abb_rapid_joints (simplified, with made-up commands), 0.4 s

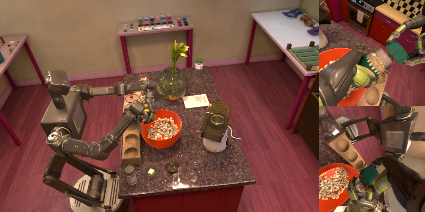R joints 102 28 -62 64 127 -113 -139, 494 -112 1257, 30 63 -71, -94 5 -34, 57, tips 15 10 124, 24 82 125, 6 82 125, -10 43 56, -22 41 51. L joints 84 11 -49 59 101 -88 28, 520 -49 1182, -63 -44 -63, -71 66 24, 41, tips 16 -17 123, 20 -75 125, 4 -71 126, -13 -74 122, -28 -81 109. Torso joints 451. Base. Camera 699 -1150 2267, -5 75 -66, 100 0 -7
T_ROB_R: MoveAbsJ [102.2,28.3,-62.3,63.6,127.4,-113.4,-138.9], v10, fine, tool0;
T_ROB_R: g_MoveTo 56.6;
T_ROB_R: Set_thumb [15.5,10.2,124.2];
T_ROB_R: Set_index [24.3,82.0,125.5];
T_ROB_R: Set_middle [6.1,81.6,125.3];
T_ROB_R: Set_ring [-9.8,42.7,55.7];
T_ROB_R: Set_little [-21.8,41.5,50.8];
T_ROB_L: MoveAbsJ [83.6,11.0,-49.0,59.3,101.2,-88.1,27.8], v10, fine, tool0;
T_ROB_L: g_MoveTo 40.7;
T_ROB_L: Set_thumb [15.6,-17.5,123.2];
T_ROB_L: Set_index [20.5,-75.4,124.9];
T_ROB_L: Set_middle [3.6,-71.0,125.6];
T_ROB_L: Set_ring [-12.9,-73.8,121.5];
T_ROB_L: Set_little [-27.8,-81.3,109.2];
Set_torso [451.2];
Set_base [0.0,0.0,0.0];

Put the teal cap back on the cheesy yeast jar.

T_ROB_R: MoveAbsJ [102.2,28.3,-62.3,63.5,127.4,-113.4,-139.0], v10, fine, tool0;
T_ROB_R: g_MoveTo 41.8;
T_ROB_R: Set_thumb [18.1,43.2,117.2];
T_ROB_R: Set_index [22.3,66.6,123.5];
T_ROB_R: Set_middle [5.9,64.9,121.3];
T_ROB_R: Set_ring [-10.7,42.5,55.8];
T_ROB_R: Set_little [-21.4,41.3,51.1];
T_ROB_L: MoveAbsJ [81.3,11.2,-49.3,64.0,100.4,-85.9,30.3], v60, fine, tool0;
T_ROB_L: g_MoveTo 25.8;
T_ROB_L: Set_thumb [17.1,-42.8,118.2];
T_ROB_L: Set_index [20.2,-58.8,122.5];
T_ROB_L: Set_middle [4.3,-63.3,122.8];
T_ROB_L: Set_ring [-12.6,-69.9,120.8];
T_ROB_L: Set_little [-27.7,-80.6,109.3];
Set_base [0.0,0.1,0.0];
